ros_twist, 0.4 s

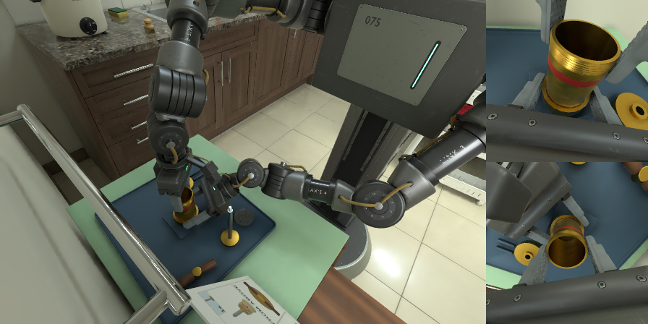R 615 -183 103, 0 0 -100, 76 65 0, 57. L 615 -183 31, 83 -33 -46, -37 -93 0, 67. Base. Camera 767 173 590, -51 -50 -70, -73 68 4

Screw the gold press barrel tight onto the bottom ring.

right_twist: {linear: {x: 0.000, y: -0.002, z: 0.000}, angular: {x: 0.00, y: 0.00, z: -1.91}}
right_gripper: {position: 0.045}
left_twist: {linear: {x: 0.000, y: 0.000, z: 0.000}, angular: {x: 0.00, y: 0.00, z: 0.00}}
left_gripper: {position: 0.055}
cmd_vel: {linear: {x: 0.000, y: 0.000}, angular: {z: 0.000}}
